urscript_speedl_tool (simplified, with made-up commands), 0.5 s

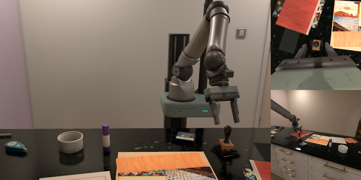R 321 359 862, 11 85 -52, -98 0 -22, 65. Camera 476, 0 28 96, 100 0 0

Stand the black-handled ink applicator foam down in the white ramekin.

speedl(in_tool([-0.009, 0.003, 0.074, 0.00, 0.00, 0.00]), a=5)
rq_move(105)
